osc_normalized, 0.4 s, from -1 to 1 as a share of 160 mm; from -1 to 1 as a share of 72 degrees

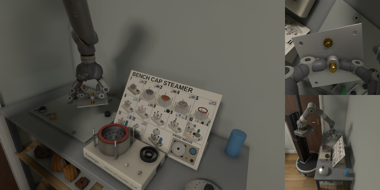R 499 206 946, 4 -1 -100, -84 55 -4, 21, tips 0 -23 157, 30 95 176, 0 21 159, -30 99 175. Base. Camera 282 -511 1342, 51 73 -45, 84 -54 7

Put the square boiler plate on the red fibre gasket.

[-0.003, -0.627, 0.117, 0.008, 0.016, -0.277, 0.92, 0.000, 0.000, 0.000, 0.000, 0.000, 0.000, 0.000, 0.000, 0.000, 0.000, 0.000, 0.000, 0.000, 0.000, 0.000]
